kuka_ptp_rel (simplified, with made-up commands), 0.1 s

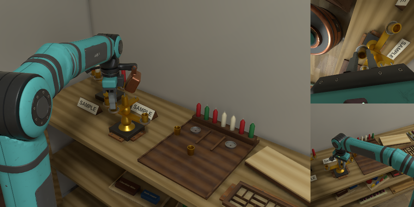R joints -35 0 104 0 76 80, 544 333 159, 0 0 -100, 72 70 0, 25. Camera -80 -537 782, 60 62 -51, 71 -70 -2

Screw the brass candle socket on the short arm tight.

PTP_REL {A1 -0.03, A2 -0.01, A3 0.01, A4 -0.01, A5 -0.02, A6 5.80}
GRIP(0.0)
